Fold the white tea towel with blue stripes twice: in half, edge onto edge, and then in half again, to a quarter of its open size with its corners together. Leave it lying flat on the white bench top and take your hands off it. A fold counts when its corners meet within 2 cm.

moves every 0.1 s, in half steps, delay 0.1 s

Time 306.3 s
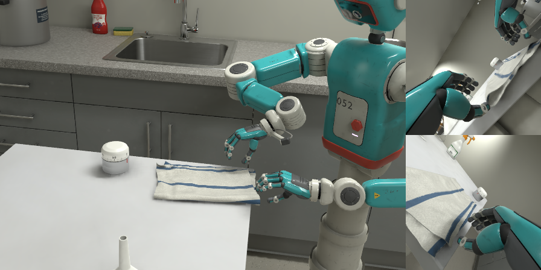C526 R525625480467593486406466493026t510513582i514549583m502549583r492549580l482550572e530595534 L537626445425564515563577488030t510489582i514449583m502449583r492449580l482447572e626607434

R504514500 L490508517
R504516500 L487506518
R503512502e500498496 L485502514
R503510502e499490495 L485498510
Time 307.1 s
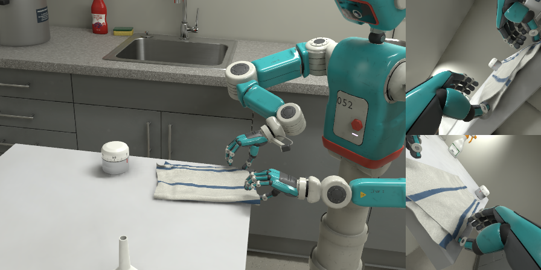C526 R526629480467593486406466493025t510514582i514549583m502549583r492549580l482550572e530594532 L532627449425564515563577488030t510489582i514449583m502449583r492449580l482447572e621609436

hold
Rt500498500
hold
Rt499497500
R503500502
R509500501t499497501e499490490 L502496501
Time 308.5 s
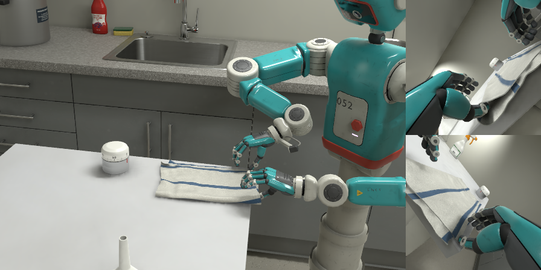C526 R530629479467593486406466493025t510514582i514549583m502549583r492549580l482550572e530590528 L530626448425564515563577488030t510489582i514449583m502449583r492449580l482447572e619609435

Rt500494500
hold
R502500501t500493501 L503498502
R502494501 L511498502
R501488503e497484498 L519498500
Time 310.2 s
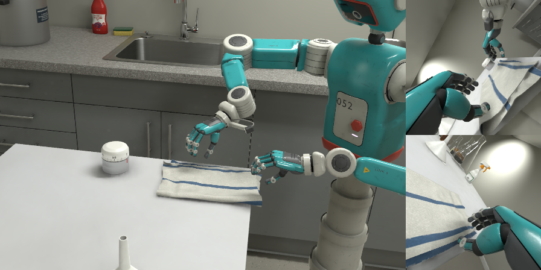C526 R500623481473591469424460448026t510513582i514549583m502549583r492549580l482550572e528583553 L535620458439578510577562486030t510489582i514449583m502449583r492449580l482447572e621610436

R456500504499482506500e500504500 L474492564496496479500
R465502500499492502500 L474500564496496479500
R472504500 L475510562498496480500
R478506501 L479518559499496483500
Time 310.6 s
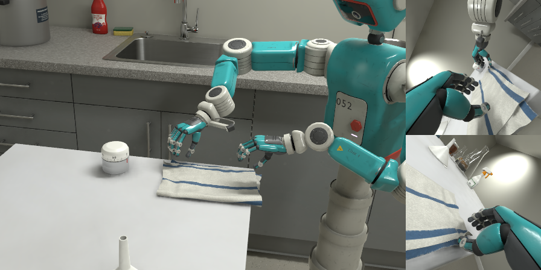C526 R492624481474591467430458442026t510513582i514549583m502549583r492549580l482550572e529584554 L530620470449586507585551487030t510489582i514449583m502449583r492449580l482447572e611612440

R487508502 L482522554496496486500e455504534
R496506500 L486522543497498489500e464500530
R500502500 L493514524500498493500
R503500499
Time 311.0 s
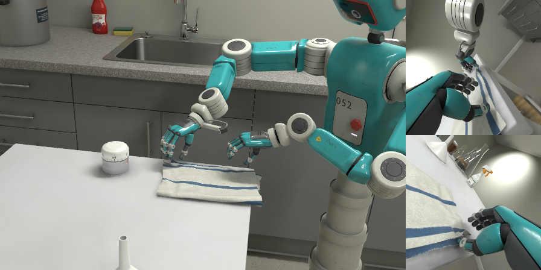C526 R489625482474591467430458442026t510513582i514549583m502549583r492549580l482550572e528584552 L525625480458591505590542488030t510489582i514449583m502449583r492449580l482447572e600614448

L503500499500500500500
hold
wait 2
R505498499
L504498498
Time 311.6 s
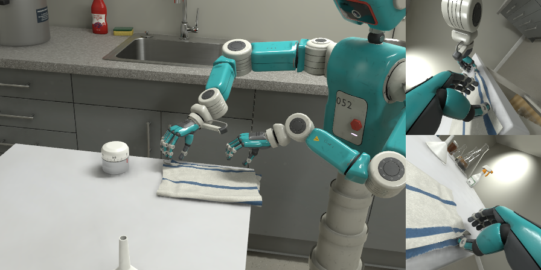C526 R489625482474591467430458442026t510513582i514549583m502549583r492549580l482550572e528584552 L525625480458591505590542488030t510489582i514449583m502449583r492449580l482447572e600614448

R505498499
hold
hold
R504504500499500502500 L511504497
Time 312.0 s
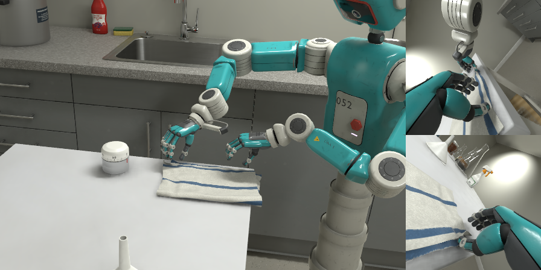C526 R489625481474591467430458442026t510513582i514549583m502549583r492549580l482550572e528584552 L525625480458591505590542488030t510489582i514449583m502449583r492449580l482447572e600614448

R505510499497500501500 L515508495502500501500
R504510498 L514510496
R503510499e501520494 L510510499
R502508501e502520497 L507510500
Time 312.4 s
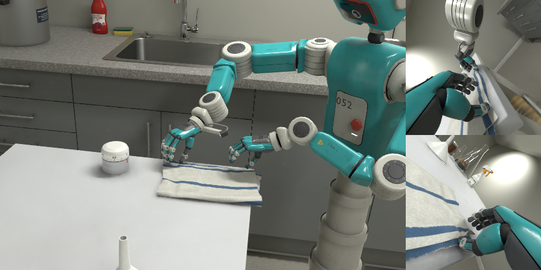C526 R489628481474590465430458443026t510513582i514549583m502549583r492549580l482550572e529587552 L527627479458591506590542489030t510489582i514449583m502449583r492449580l482447572e603615448

R503506502e502516497 L504508500
hold
hold
hold
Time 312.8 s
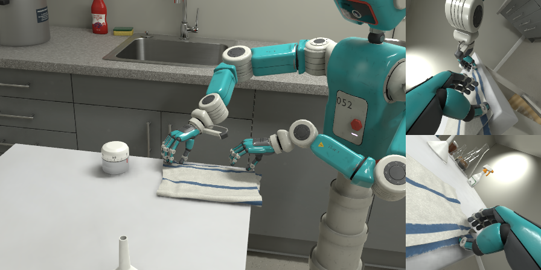C526 R489628481474590466430458443025t510514582i514549583m502549583r492549580l482550572e529589552 L528628479458591505590542489029t510488582i514449583m502449583r492449580l482447572e603616448

Rt500498501
hold
R503502499 Lt501502501
L503502499
Rt500496500 L505502499
L510502499t501503500
L513502498
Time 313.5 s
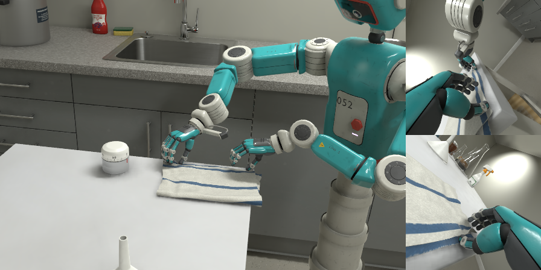C526 R489628481474590466430458443024t510515582i514549583m502549583r492549580l482550572e529589552 L528628479458591505590542489027t510486582i514449583m502449583r492449580l482447572e604616448

Rt499495501 L514500499t500505500
L514500499t500506501
Rt499495501 L513500498t500507501
Rt499494501
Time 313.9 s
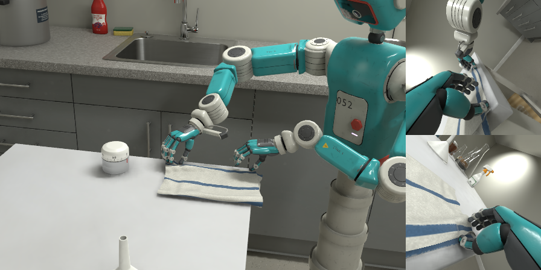C526 R489628481474590466430458443024t510515582i514549583m502549583r492549580l482550572e529589552 L530628479458591505590542489027t510486582i514449583m502449583r492449580l482447572e605616447

Lt500508500
hold
Rt499493500 Lt500508500
hold
Rt499492500
Lt499508500
L504496500
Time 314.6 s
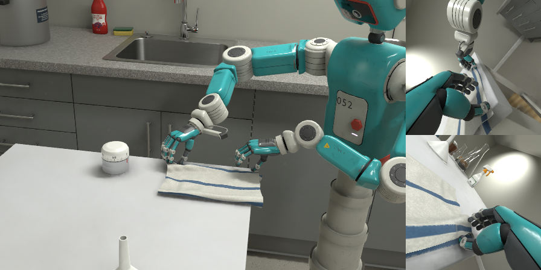C526 R489628481474590466430458443025t510514582i514549583m502549583r492549580l482550572e529589552 L531628479458591505590542489029t510488582i514449583m502449583r492449580l482447572e606616447

L503492499
Rt499492501 L497492501
L491492504t500499500
L488498505t500495500
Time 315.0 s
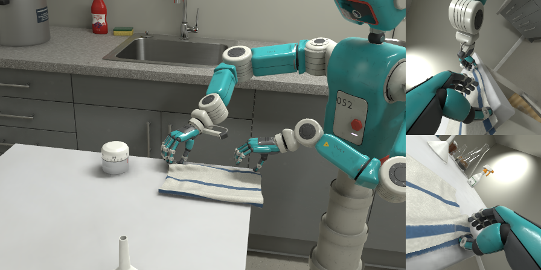C526 R489628481474590466430458443025t510514582i514549583m502549583r492549580l482550572e529589552 L530627479458591505590542489036t509495582i514449583m502449583r492449580l482447572e605615447

Rt500491501 L488504505t501494500
L494508503
L499508502t500498500
hold
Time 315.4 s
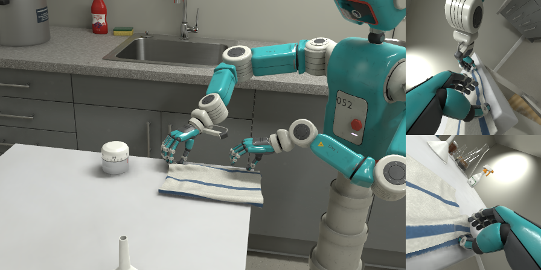C526 R489628481474590466430458443025t510514582i514549583m502549583r492549580l482550572e529589552 L527628480458591505590542489029t510488582i514449583m502449583r492449580l482447572e603616448

Rt499490500 L503502499
L505502499
L511502497
L514502496t500503501
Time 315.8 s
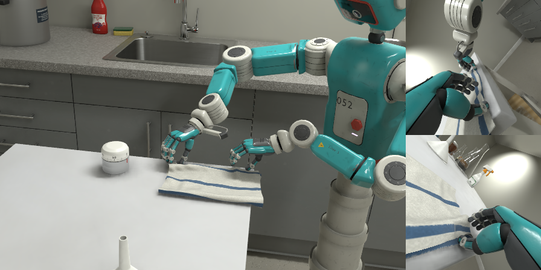C526 R489628481474590465430458443025t510514582i514549583m502549583r492549580l482550572e529589552 L528628479458591505590542489027t510486582i514449583m502449583r492449580l482447572e604616448

Rt499490500 L514500496
L513500498t500506501
Rt499489500 L513500498t500507500
hold
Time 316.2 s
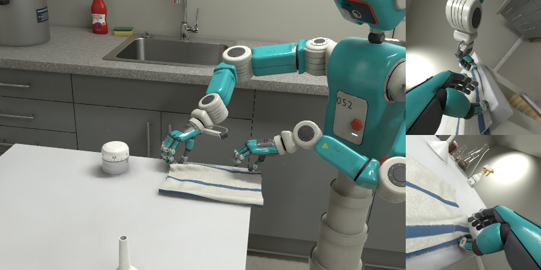C526 R489628481474590465430458443026t510513582i514549583m502549583r492549580l482550572e529589552 L530628479458591505590542489027t510486582i514449583m502449583r492449580l482447572e606616447

Lt500508500
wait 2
Rt499490501 Lt500507501
hold
Rt499483499i500507499m500507500r500507500l500507500 L503500499t500511500i500497500m500497500r500497500l500497500
R503496502t499481499i500507500 L503494499t501512500
R504488500t499480498 L503486499499502502500t501512499
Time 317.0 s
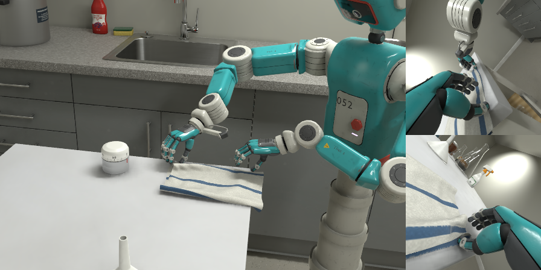C526 R489628481474590465430458443028t510512582i514550583m502551583r492551580l482552572e529589552 L531628479458591505590542489030t510488582i514449583m502448583r492449580l482446572e606616447

R506482501500502500500t499483498 L506480494
R511480502500508500500t499490498 L512474484501504505500t500498500
R521480503501518498500t500504501 L523476458502508515500t499494501
R531482502499526497500t501511501 L530480437503510523500
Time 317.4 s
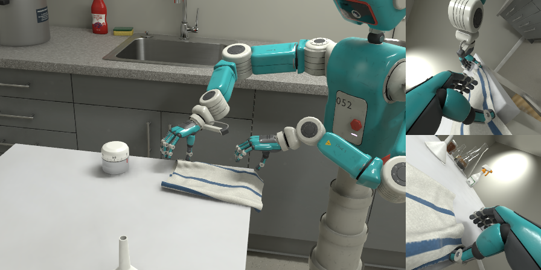C526 R490625481473590466428458444053t509493581i514556583m502556583r492556580l482557572e529587553 L531625477457590506589544487043t511499582i514446583m502446583r492446580l482444572e607615445

R540488498499526497500t501512501 L529490438504510521500t500496500
R544494496499522497500e492470474 L524496447504510516500
R544496500499522497500e490448471 L520502451504508516500
R554496499498524499500e492458463 L517506447503508518500
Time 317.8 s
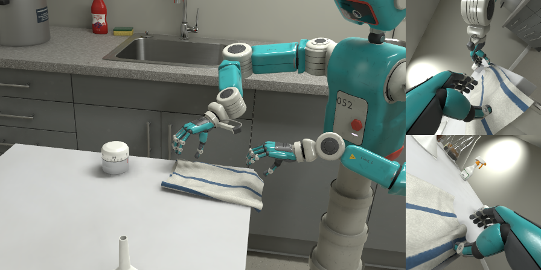C526 R498623481470591472418460460041t510505582i514556583m502556583r492556580l482557572e528582550 L536622464444582513580558482036t510492582i514446583m502446583r492446580l482444572e621609436

R574498493498524499500 L516510445505510519500
R584498487498524499500 L515512446506510517500
R587498486498522499500 L512512452505506515500
R586498488497518501500e505506433 L510512464503504511500
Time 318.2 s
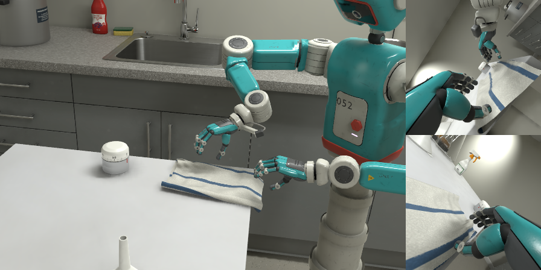C526 R513622479466591476412460475040t510506582i514556583m502556583r492556580l482557572e527581539 L539624452435573520570568479036t510492582i514446583m502446583r492446580l482444572e625599430

R585500490495516504500e510498424 L507514476
R586504493495514513500e519496409 L505516487
R586510493493510519500e535494393 L504518493
R579518493490506524500e563460370 L504518498
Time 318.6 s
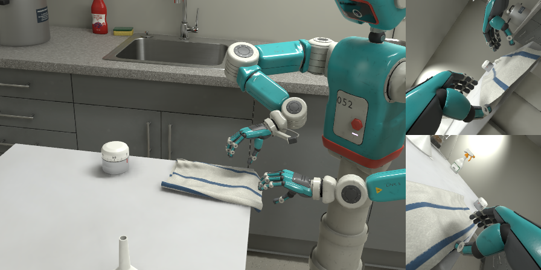C526 R531623477458588477412454486040t510506582i514556583m502556583r492556580l482557572e531580520 L540628447433571521567571479036t510492582i514446583m502446583r492446580l482444572e624596429

R561524494490506529500e593448362 L502516501
R536530498490508529500e592480396 L500514504
R522540499491506523500e568518436 L498510508
R511532502496502511500e537522469 L497506510
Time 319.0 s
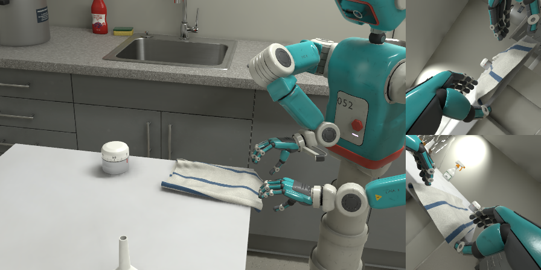C526 R541627475442577474422438493040t510506582i514556583m502556583r492556580l482557572e546575501 L540631446433571521568571479036t510492582i514446583m502446583r492446580l482444572e623597429

hold
hold
hold
hold
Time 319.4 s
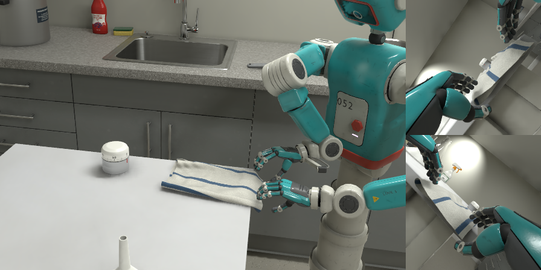C526 R542631475437573473425434495040t510506582i514556583m502556583r492556580l482557572e550578496 L540632446433571521568570479036t510492582i514446583m502446583r492446580l482444572e623598430

hold
R501500503 L500498504
R500500504 L499498506
L500498507
hold
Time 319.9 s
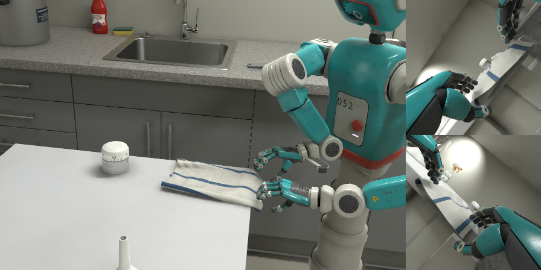C526 R542632475438573473425434495040t510506582i514556583m502556583r492556580l482557572e550578497 L540632447433571521568571479036t510492582i514446583m502446583r492446580l482444572e622598430

hold
R498500499t500496500i500504500m500504500r500504500l500503500 L499500502t500503500i500496500m500497500r500496500l500498500
R496500495t500494500i500506500m500506500r500506500l500504499e492502505 L495500501t500508500i500492500m500492500r500491500l500494499
R490500494e488504509 L486500501
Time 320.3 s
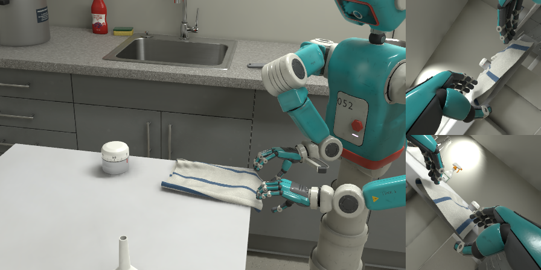C526 R542632475438573473425434495044t510504582i514558583m502558583r492559580l482560572e550578497 L539632446433571521568570479040t510494582i514444583m502444583r492444580l482443572e622598430

R484500495l500502499e487506511 L476502502r500496500
R485504498l500503499e487510511 L480506502
R490510501 L489508503
R496510502 L496508502
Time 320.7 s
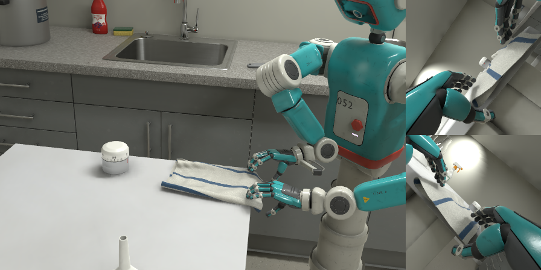C526 R539633473438574473425434495052t510500582i514562583m502562583r492562580l482561571e548579499 L535633446433571521568570478052t510500582i514439583m502438583r492438580l482439571e618598430

R501508503e495512504 L501508503
Re494512506 L501506505
hold
hold
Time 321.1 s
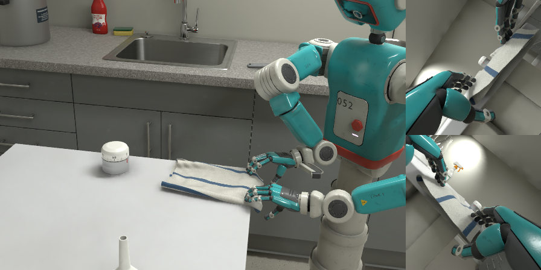C526 R539634473438573473425434495052t510500582i514562583m502562583r492562580l482563571e547582499 L535635446433571521568571479052t510500582i514439583m502438583r492438580l482439571e617599431

R501500503
hold
Rt500508500i500494500m500493500r500492500l500495501 L501498503t500493500i500506500m500507500r500507500l500508501
R498498503t500513500i500489500m500488500r500488500l500489501 L500496504t500488500i500510500m500512500r500511500l500509501
R496496502t500512500i500490500m500488500r500488500l500493501e490504508 L497496505t500489500i500510500m500512500r500511500
R496496502t500504500i500496500m500495500r500495500l500495500 L497494505t500496500i500505500m500505500r500505500l500505500
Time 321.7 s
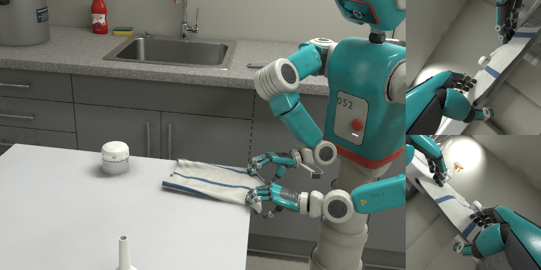C526 R538634473437573473425434495036t510509582i514554583m502555583r492555580l482554572e546582500 L534634446433571521568571479036t510492582i514446583m502447583r492446580l482446572e616599431

R495496504t500503500i500496500m500495500r500495500l500497500 L497494505t500496500i500504500m500504500r500503500
R496496502m500498500r500493500l500494500 L497494505t500497499i499504499m500502499r500506500l500506500
R496496502t500509499i499494499m500497500r500493500l500495500 L497494505t500490498i499507499m500504499r500507500l500506500
R496496502t501515497i499491498m500495499r500493500l500495500e494502506 L497494505t500498500i500503500m500502500r500506500l500505500
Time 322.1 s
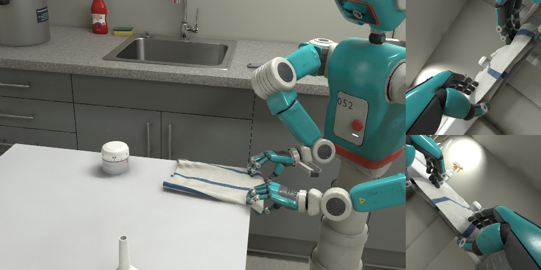C526 R537633473437573473425434494027t510513582i514549583m502551583r492550581l482549572e545581501 L533633446433571521568570479025t510486582i514452583m502451583r492453581l481452572e616599431

R495496501t501514497i500491498m500495499r500493500l500496500e489502510 L497494505t500502500i500499500m500500501r500497500l500497500
R494496503t501507498i500495499m500496499r500493499l500496500 L497494505t500504501m500499500
Rt500499500r500493499l500496500 L497494505
Rt499496501i500499500m500498500l500496500
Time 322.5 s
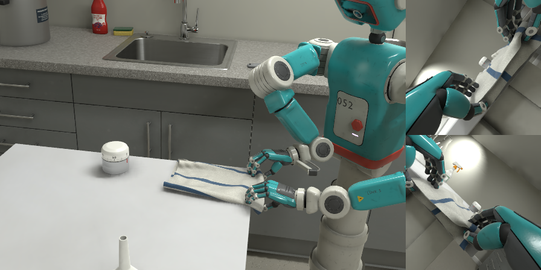C526 R536632473438573473425434495007t511527579i514541581m502546582r492545581l482544572e544581502 L533632447433571521568571479024t510486582i514452583m502452583r492452581l481451572e615599431

Rt499495502i500500501
Ri500501501m500500501r500498499
Rt500497501
Rm500499500r500499500l500499500
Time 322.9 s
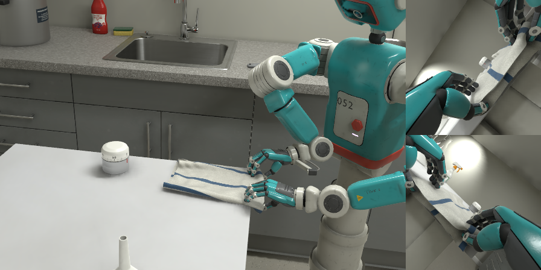C526 R536632473437573473425434494013t510521581i514541582m502545583r492545580l482540572e544581502 L532632447433571521568571479025t510487582i514452583m502452582r492451581l481451572e615599431

hold
R501500503m501500500r501500500 Lt500507500i500493500m500493500r500493500l500493500
R501498503t500492502i500507502m500506501r500507501l499508501 L503498502t500518500i500482500m500481500r500483500l500485498
R503498502t499480502i500520502m500518502r500517501l498519500 L505498503t500520499i500482500m500480500r500481500l500484496
R506498501t500474499i500524499m500523500r500517500l499524497 L507500504i500488499r500486499l501490496
R508498502t500480498i500519498m500518499r500517498l501519495e506496494 L507500504i500495499l500494497
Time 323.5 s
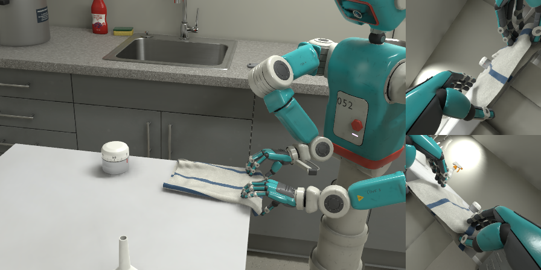C526 R536632473438573473425434495039t510507584i514556585m503557585r492557582l480553573e544581502 L533632447433571521568571479062t510505582i514433583m502433583r492434581l481435569e616599431

R507498504m500509498l501511495e506496494 L507498504
R505498503r500506499l501505497e506494494 L508498502
R505498503e505498496
R505498503i500501500e505498496 L505498503
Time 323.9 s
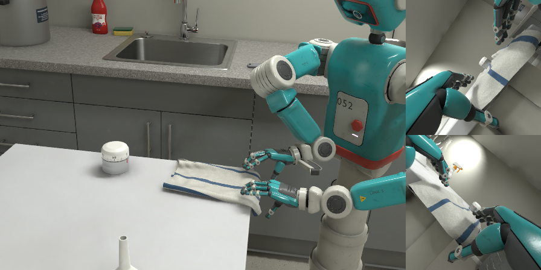C526 R538632473438573473425434495064t510493581i514569582m503570583r492569580l481567569e545580501 L534632446433571521568571479063t510508581i514431582m502430582r492430580l481431567e617599431

R505500503e505498496 L507498504
R506500501e505500496 L507498504
R506500501e505500496 L507498504
R505500503e505498496 L507498504501500503500
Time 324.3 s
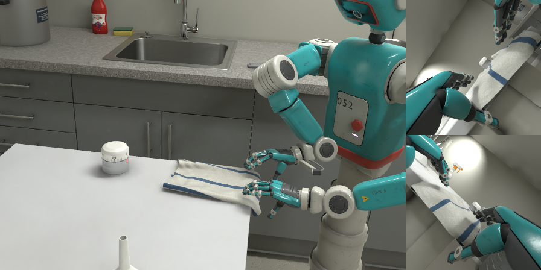C526 R539632473438573473425434495064t510492581i514570582m503570582r492570580l482567569e546580500 L535632446433571521568571479063t510508581i514431582m502430582r492430580l481431567e618598430

R502500504498498503500e505500496 L505500503501502505500
R502502504e509502493 L505500503502502508500
R500502504498498503500e509500493 L504500505504504509500
R500502504497498505500e509502493 L505500503503504511500
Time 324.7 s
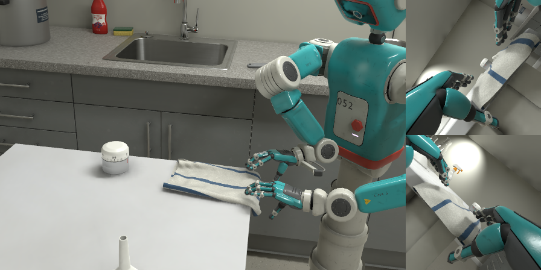C526 R539632473437572472426433494064t510492581i514570582m503570582r492570580l482567569e548580498 L536632446430567523564574479063t510508581i514431582m502430582r492430580l481431567e618599431

R500504504497498505500e509502493 L505500503503504511500
R501504503498498503500 L505500503504502509500
R501502503498496503500 L504500505504502509500
R501502503 L504498505504502509500
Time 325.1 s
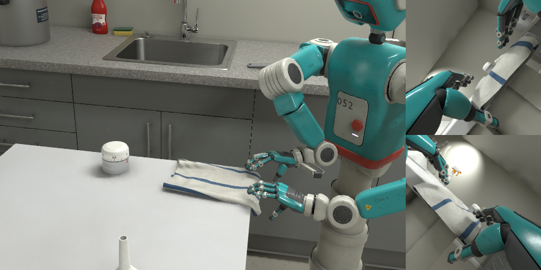C526 R539633473435570470428430494064t510492581i514570582m503570582r492570580l482567569e549581497 L537633446426561527558579480063t510508581i514431582m502430582r492430580l481431567e618601431

L502498504501502505500
hold
R501498503
hold
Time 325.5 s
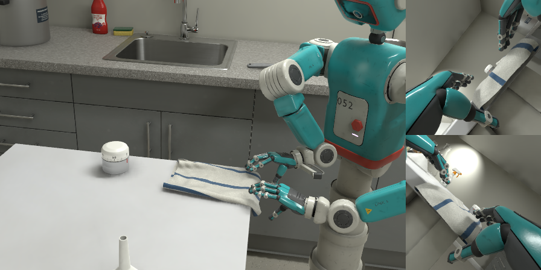C526 R539633473435569469429430494064t510492581i514570582m503570582r492570580l482567569e549581497 L537633446424559528555581480063t510508581i514431582m502430582r492430580l481431567e618601432

hold
Rt500501500i500499500m500498500r500498500l499500500 Lt500498500i500501500m500502500r500501500l500501501
Rt500508501i500489501m500489500r500489500l500495502 L498500503t500493501i500511501m500511500r500511500l501509504
R500498507501498498500i500493501r500494500 L496502502t500493501i500506501m500507501
Rt500507500i500495500m500495500r500495500l500496502 L494502503t500493500i500504500m500505500r500505500l500502501
R500498507t500505500i500497500m500498500r500497500 L494502503t500495500i500503500m500503500r500502500l500502501
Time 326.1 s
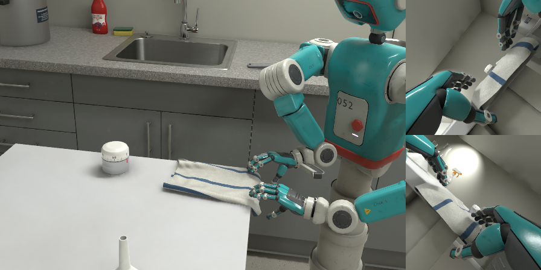C526 R539633473435570469429430493052t510499582i514562583m503560583r492562580l482561571e549580498 L536633446424559528555581480054t510502582i514438583m502438583r492440580l482439571e617602432

R501498505501500498500t500505500i500498500m500498500 L494502503t500496501i500502500m500502500
R501498505t500501500e491502507 L495502504t500498500i500502500m500502500
R500498504501498498500i500499500m500499500e488500509 L495502504t500494500
R499498506501498498500 L494504503t500489499i500503500m500502499
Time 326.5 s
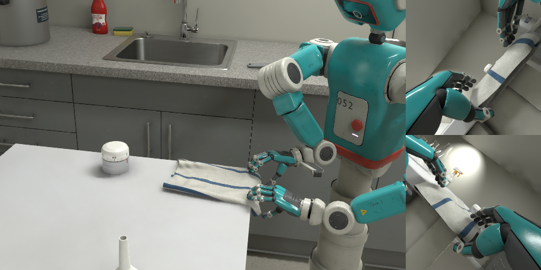C526 R539633474436571469428431492046t510503582i514559583m503559583r492559580l481560572e548581499 L535634446424559528555581480046t510497582i514441583m502441583r492440580l482440572e615602433

R500502504501500498500 L496504502t500501500i500499500m500501500
R501506503 L501506503t500505500i500499500
R502506504 L502506504
R502504504 Lm500499500
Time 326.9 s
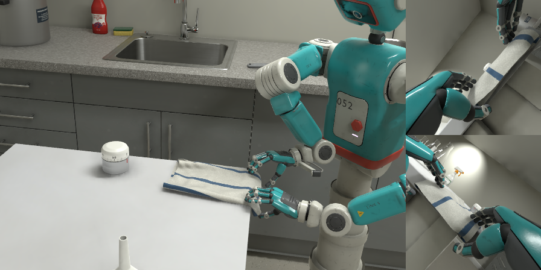C526 R539634474437571469427432491046t510503582i514559583m503559583r492559580l481560572e548581499 L534635446424559528555581480044t510495582i514441583m502442583r492440580l482440572e614603433

R501502503 L501500503
hold
R498500503e490506508 L497498505
R494500503 L494498506
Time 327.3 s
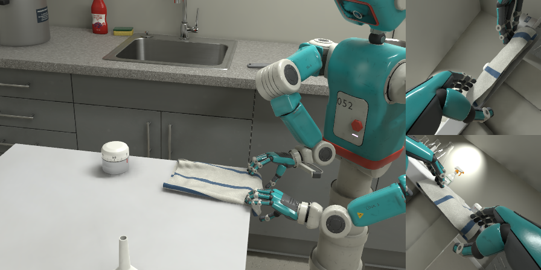C526 R539635474437571469427432491046t510503582i514559583m503559583r492559580l481560572e547582499 L534636446424559528555581480046t510497582i514441583m502441583r492440580l482440572e614603433

R490500506 L492498505
R491498504e489502510 L492498505
R492498505e488506512 L492498505
R492500505e489504510 L495498504
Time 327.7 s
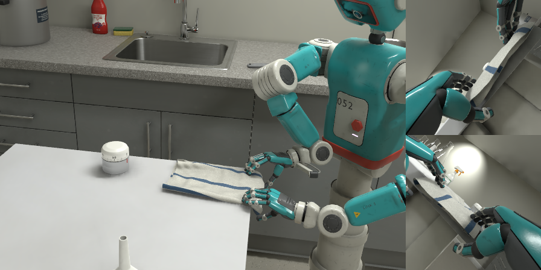C526 R537635474437571469427432491046t510503582i514559583m503559582r492560580l481560572e545583501 L532636446424559528555581480046t510497582i514441583m502441583r492440580l482440572e612603434

L497498505
hold
hold
hold
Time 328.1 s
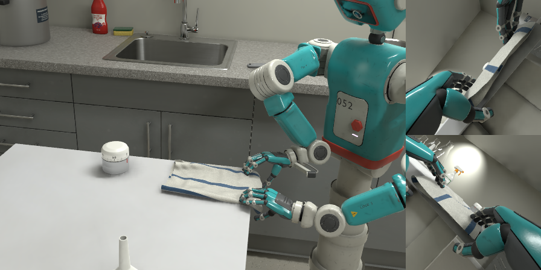C526 R536635474437571469427432491046t510503582i514559583m503559582r492560580l481560572e544583502 L531636447424559528555581480046t510497582i514441583m502441583r492440580l482440572e612603434

R500496500498502503500t500498500i500502500m500502501r500502500l500502499e506496494 L501496503
R497494498496502507500m500503501e512492488 L500492504
R494494499m500502500e506494494 L500492504
R490496501e494500506 L499490506
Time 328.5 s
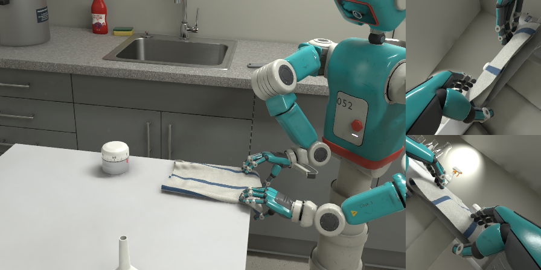C526 R535634473435569469429430493050t510501582i514560583m503561583r492561580l482560572e546582500 L531635447424559528555581480046t510497582i514441583m502441583r492440580l482440572e612603434

R486498501e489502510 L498490508
R487500499e489502510 L498490508
R491498499499500502500e493506508 L499492506
R495496501e493504508 L500492504
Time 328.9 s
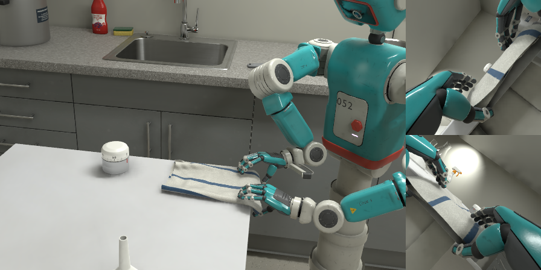C526 R533634473435569469429430493050t510501582i514560583m503561583r492561580l482560572e544582502 L530633447424559528555581480046t510497582i514441583m502441583r492440580l482440572e612603434

R499494502e493504508 L501490505
R501490503e489498510 L502486504
R501486503e495492504 L505484503
R503484502 L505486503
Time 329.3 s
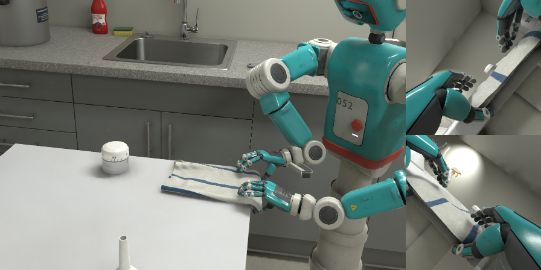C526 R532632473434568469430429493050t510501582i514560583m503561583r492561580l482560572e542582504 L530631447424559528555581480046t510497582i514441583m502441583r492440580l482440572e613601433

L502490504
hold
hold
hold
R502496504t500506500i500497500m500495500r500495500l500496501 L502498504t500496500i500503500m500505500r500505500l500506500
